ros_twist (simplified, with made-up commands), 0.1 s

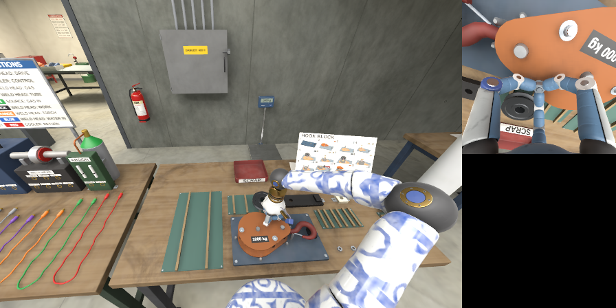R 451 -24 68, 1 0 -100, 8 100 0, 12, tips 0 -14 131, 12 8 132, -12 7 132. Base. Camera 27 151 745, 80 0 -60, -1 -100 0

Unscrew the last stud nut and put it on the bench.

twist: {linear: {x: 0.000, y: 0.000, z: 0.000}, angular: {x: 0.02, y: 0.01, z: 2.26}}
gripper: {position: 0.000}
thumb: {thumb_x: 0.000, thumb_y: 0.000, thumb_z: 0.000}
index: {index_x: 0.000, index_y: 0.000, index_z: 0.000}
middle: {middle_x: 0.000, middle_y: 0.000, middle_z: 0.000}
cmd_vel: {linear: {x: 0.000, y: 0.000}, angular: {z: 0.00}}
